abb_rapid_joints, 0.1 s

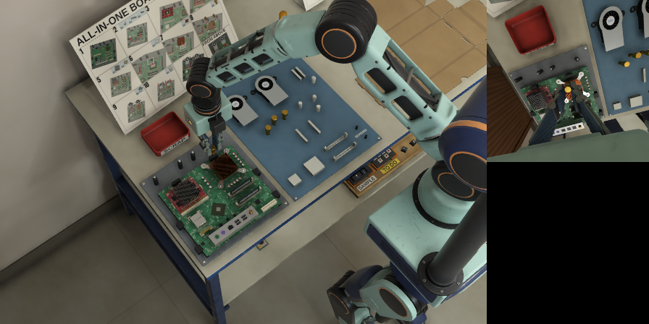R joints -18 49 17 89 -17 45 -134, 507 280 109, -1 1 -100, -7 -100 -1, 15. Torso joints 429. Base. Camera -184 678 1521, 38 -27 -88, -61 -80 -2
MoveAbsJ [-18.2,48.7,17.1,89.0,-17.1,45.2,-134.2], vmax, fine, tool0;
g_MoveTo 14.6;
Set_torso [429.3];
Set_base [0.0,0.0,0.0];

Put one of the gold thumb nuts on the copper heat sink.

MoveAbsJ [-16.0,50.8,22.8,86.8,-22.5,47.3,-151.1], vmax, fine, tool0;
g_MoveTo 0.0;
Set_base [0.1,0.1,0.0];
